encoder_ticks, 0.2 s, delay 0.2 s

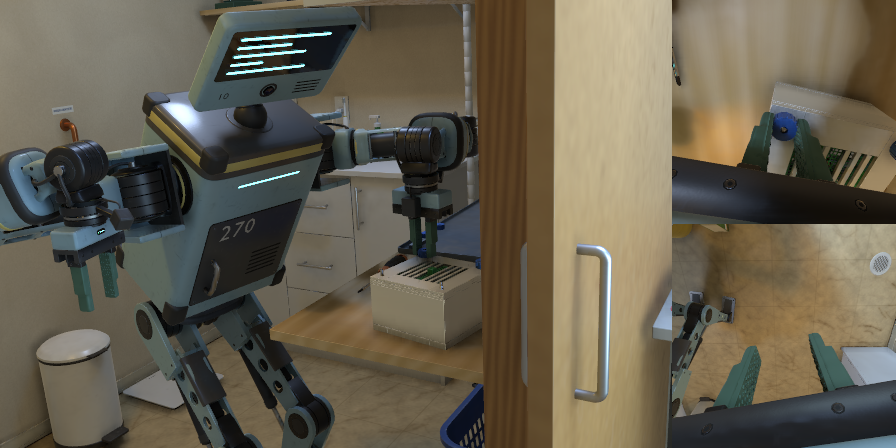R joints 128 103 -73 129 104 -109 5, 289 -473 172, 0 0 -100, 39 -92 0, 50. L joints 125 31 -85 105 -85 97 -15, 484 112 119, 0 1 -100, 100 1 0, 22. Torso joints 357. Base. Camera 1301 -970 542, -67 69 -26, 73 68 -7
3503,3225,1217,3519,3236,803,2106,50,3466,2398,1084,3242,1080,3147,1879,22,357,0,0,2048

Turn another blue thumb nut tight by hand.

3502,3225,1215,3518,3235,804,2105,50,3445,2395,1108,3238,1070,3163,1268,0,357,0,0,2048
